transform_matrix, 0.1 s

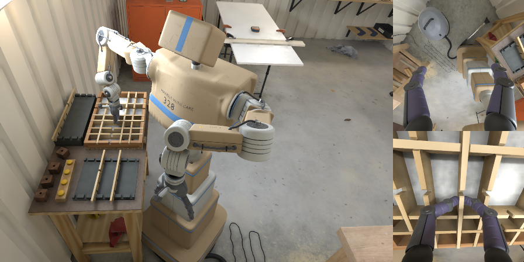R 58 -485 53, -4 -4 -100, -77 -64 6, 4, tips 0 -6 143, 0 14 146. L 403 211 336, 0 0 -100, 0 -100 0, 126, tips 0 75 146, 0 -74 147. Base. Camera 779 495 1137, -62 -37 -69, -58 81 8
right matrix: 0.642 -0.766 -0.039 0.058 -0.767 -0.641 -0.043 -0.485 0.008 0.057 -0.998 0.053; gripper: 0.004; thumb: 0.000 -0.006 0.143; index: 0.000 0.014 0.146
left matrix: 1.000 0.000 -0.002 0.403 0.000 -1.000 0.000 0.211 -0.002 0.000 -1.000 0.336; gripper: 0.126; thumb: 0.000 0.075 0.146; index: 0.000 -0.074 0.147
base: 0.000 0.000 0.000

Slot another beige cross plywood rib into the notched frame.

right matrix: 0.642 -0.766 -0.034 0.059 -0.767 -0.641 -0.036 -0.486 0.005 0.049 -0.999 0.057; gripper: 0.010; thumb: 0.000 -0.010 0.143; index: 0.000 0.018 0.146
left matrix: 1.000 0.000 -0.002 0.403 0.000 -1.000 -0.001 0.211 -0.002 0.001 -1.000 0.336
